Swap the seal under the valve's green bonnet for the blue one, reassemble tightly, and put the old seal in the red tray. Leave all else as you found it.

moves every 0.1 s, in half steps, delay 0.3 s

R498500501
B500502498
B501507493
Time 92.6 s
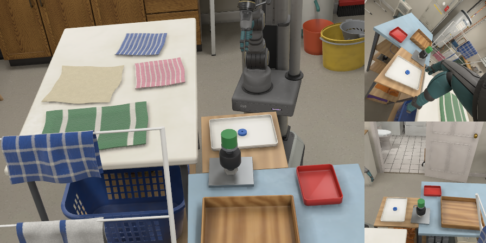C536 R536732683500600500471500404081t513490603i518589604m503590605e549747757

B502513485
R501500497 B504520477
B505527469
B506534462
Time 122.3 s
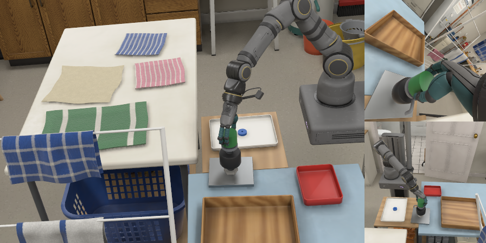C536 R512764585499600502468502405044t511510605i518567605m503567606e570695665

R499498503497372499500t501514498
R499498503497378499500t500522496i500486498m501492498
R501498504499404498500t499511499i499493499m500496499
R501498504499440498500t499499500i499500500m499500500
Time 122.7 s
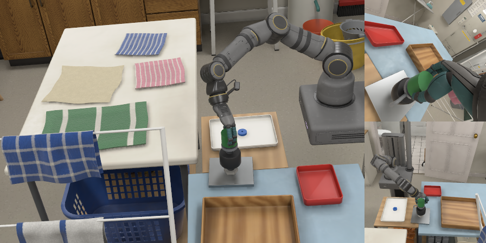C536 R512764585499600500543501410045t514509605i518567605m504566606e555714661

Rt499498500i499501500m500501500
R501498504t499498500i500501500m500502500
Rt499498500i500502500m500502500
Rt499497500i500502500m500503500
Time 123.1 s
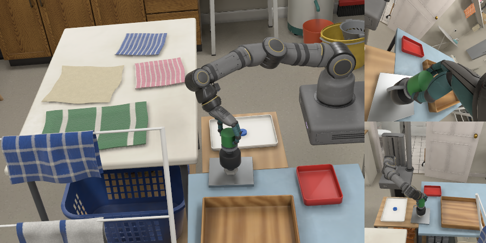C536 R512763585500600499577499436048t515508605i517569605m503567606e553724645

Rt499495500i500506500m500507500
Rt499497500i500505500
Ri500503500
hold
hold
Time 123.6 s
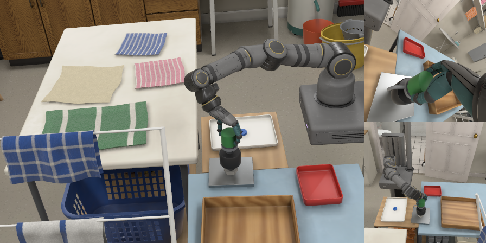C536 R512764585500600499577499436057t514504605i518573606m503573606e553725645

hold
R499498503500536500500
R499498503500572500500t499501500
R501498504500604500500e521422631
R503498503500622500500
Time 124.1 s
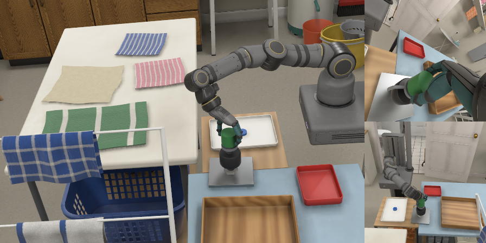C536 R512764585500600500574500433060t513503605i518575605m503575606e553724646

R503498501499630498500
R503500501497634499500
R501502504497636499500
R501504504500636500500
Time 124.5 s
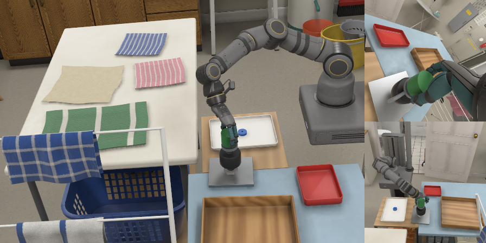C536 R511763585499600501529501404059t512504605i518575605m503575606e556714662

R499502504500632500500
R499498503499628503500
R497492503497626503500
R499488503497626503500
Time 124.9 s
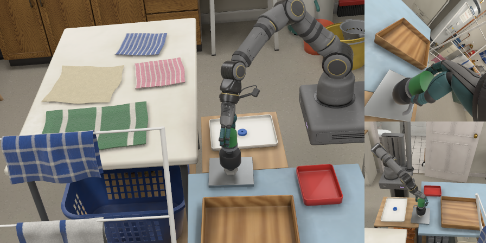C536 R512765585502600502445503416059t512504605i518575605m503575606e575691660

R496488501497628503500
R496490501501632504500
R494494502501634504500
R496496501503636503500
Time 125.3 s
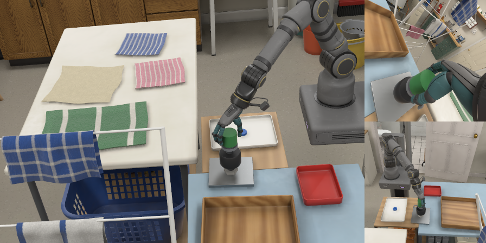C536 R512764586503600500407502465059t512504605i518575605m503575606e586686648

R498498501503636503500
R500500500504636501500e448584414
R503500501504632501500
R503502503502622499500
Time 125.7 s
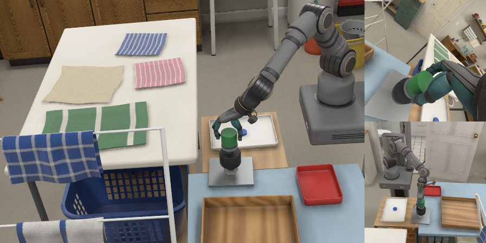C536 R511763586501600498412502548059t512504605i518575605m503575606e585692632

R503500503502610499500
R503500503502580499500
R503500501502546499500
hold
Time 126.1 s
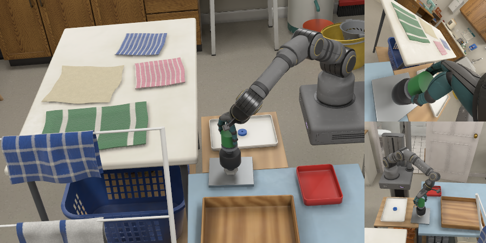C536 R511763586500600499467501594059t512504605i518575605m503575606e576709620

Rm500499500
Rt500506500i500494500m500493500
Rt500511500i500489500m500489500
Rt501508500i500495500m500497499
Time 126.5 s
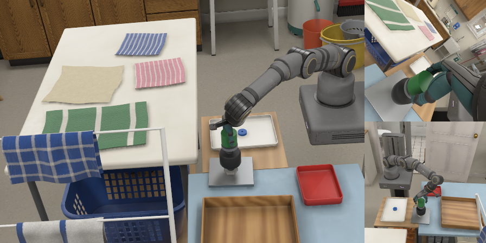C536 R512763585500600500486500599059t512504605i518575605m503575606e572718617

Rt502525495i500485498m500493498
Rt504542485i499473493m501487496
Rt505548479i499467490m501484495
R499498504498474501500t505546480
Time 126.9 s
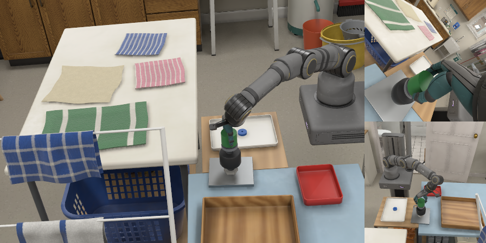C536 R512764585500600500486500599046t513510605i518569606m503569605e572718617

R498498505498440501500t505546479i500466488m501482495
R499498504500406500500t504541485i501470492m501484497
R499498504500384500500t503534489i501476494m501487497
R499498503500372500500t502527493i499481496m500491498
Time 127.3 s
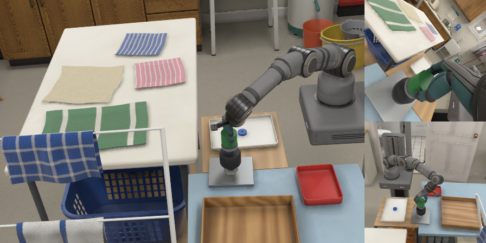C536 R512764585500600500474500597043t513512605i517568605m503567605e575712618

R499498503500366500500t503520496i498487498m500493499
R501498502500364500500t502514498i499491499m500496499
R501498502500364500500t502511499i500494500m501497500
R501498502498366501500t501512499i500493500
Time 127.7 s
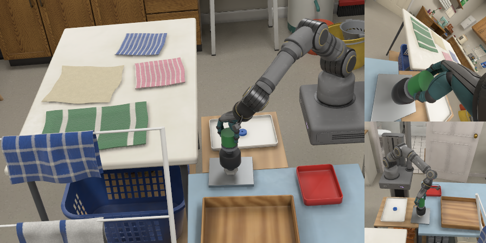C536 R511764586500600500419500558044t512510604i518567605m503567605e584694629

R502498499498370501500t501519497i500488498m500495499
R502498499498374501500t502530493i499480496m500490498
R500500500498378501500t504542485i499470492m500484496e457504581
R500500500498380501500t504542484i499468491m501483496
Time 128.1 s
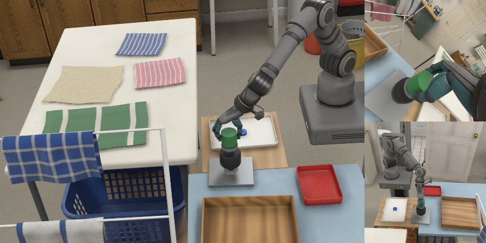C536 R512763586501600500401501485045t513511604i518569605m503568605e589686643

R500498500498378501500i500469492m501484496
R500496500497372499500t504538486i500472493m501485496
R500496500497368499500t504534489i499475494m501487497
R500496500495364498500t505527493i498481496m501490498
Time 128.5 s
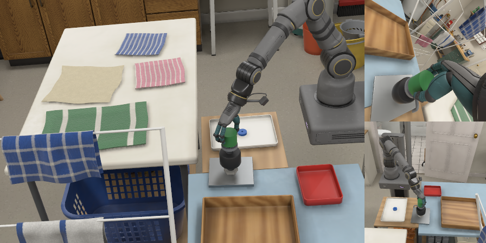C536 R512764586500600502434501425043t512513604i518568605m502568605e580688656

R500496500497364497500t505520496i499486498m501493499
R500496500497364497500t504515498i500490499m501495499
R501496502499372496500t502512499i500492500m501496500
R501496502499380498500t500513498i500491499
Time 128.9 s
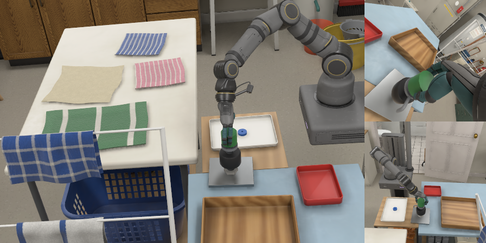C536 R512763585499600501505501400044t512511605i517568605m503567605e562704666

R503498503499400498500t499509499i500494499m500498499
R503498503501436497500t499501500i500499500m500499500
R503498503501468497500t499499500i499500500m500501500
Rt499499500i500501500m500501500
